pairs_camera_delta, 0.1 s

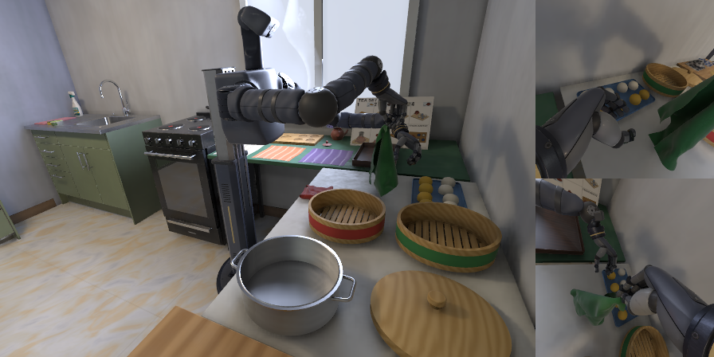R 424 -190 962, 8 91 40, 94 -20 28, 0, tips 15 53 119, 24 54 125, 4 51 123, -12 50 122, -28 52 109. L 553 -81 1111, -49 84 -23, -70 -22 67, 34, tips 15 -22 124, 21 -71 125, 4 -71 125, -13 -72 122, -28 -74 109. Base. Camera 521, -8 -92 -39

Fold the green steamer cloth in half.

R: position x=+0 y=+0 z=+0 thumb thumb_x=+4 thumb_y=+14 thumb_z=-8 index index_x=-4 index_y=-15 index_z=-7 middle middle_x=+0 middle_y=-4 middle_z=-2 ring ring_x=+0 ring_y=+0 ring_z=+0 little little_x=+0 little_y=+0 little_z=+0 | L: grip=+1 thumb thumb_x=-1 thumb_y=+0 thumb_z=+0 index index_x=+0 index_y=+0 index_z=+0 middle middle_x=+0 middle_y=-1 middle_z=+0 ring ring_x=+0 ring_y=+0 ring_z=+0 little little_x=+0 little_y=+0 little_z=+0
